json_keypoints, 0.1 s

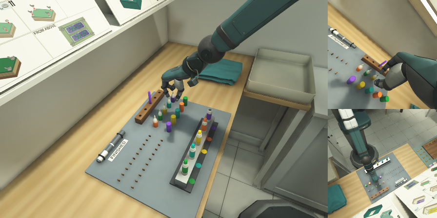R 686 -27 941, 3 0 -100, 100 -7 3, 11, tips 15 28 124, 15 65 126, 6 44 74. Camera 434 451 1383, 38 -62 -68, -87 -49 -4
{"arm": {"points": [683.1, -27.2, 1061.3, 671.0, -26.1, 940.9, 701.9, -28.3, 941.8], "thumb": [14.9, 28.5, 124.4], "index": [15.2, 65.2, 125.6], "middle": [6.4, 43.9, 74.3]}}

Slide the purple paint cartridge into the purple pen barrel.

{"arm": {"points": [733.9, -38.3, 1056.2, 722.8, -37.6, 935.7, 753.6, -40.0, 936.8], "thumb": [14.8, 28.3, 124.4], "index": [14.8, 64.9, 126.0], "middle": [6.4, 43.8, 74.4]}}
